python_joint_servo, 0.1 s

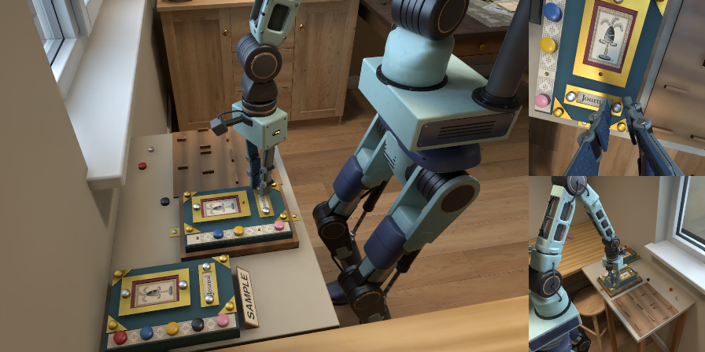R joints -21 32 -7 129 11 20 -24, 385 94 64, 0 0 -100, 48 -88 0, 21. Torso joints 406. Base. Camera 508 729 632, -16 -75 -65, -98 21 0
arm.servo_j([-0.364, 0.561, -0.118, 2.246, 0.192, 0.346, -0.414])
arm.gripper.move(0.021)
torso.move(0.406)
base.move(0.000, 0.000, 0.000)

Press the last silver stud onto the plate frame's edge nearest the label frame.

arm.servo_j([-0.365, 0.557, -0.119, 2.248, 0.191, 0.348, -0.413])
arm.gripper.move(0.028)
